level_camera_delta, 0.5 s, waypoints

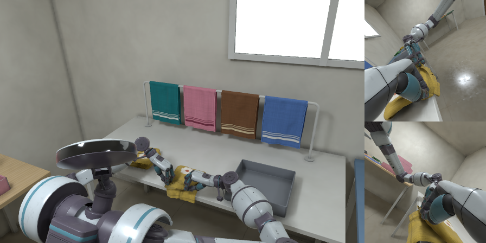R -14 961 1160, -57 76 31, -68 -65 34, 0, tips 20 51 153, 30 61 154, 4 65 156. L -129 986 1244, 16 98 -8, -88 18 45, 0, tips 19 -51 153, 26 -63 155, 6 -58 154. Base. Camera 1816, -2 44 90, 100 4 0

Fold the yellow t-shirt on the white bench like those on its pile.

R502502498501501503500t505525490i499484493m502488494 L500500498500500499501t505473489i503519492m501506497 B500500500
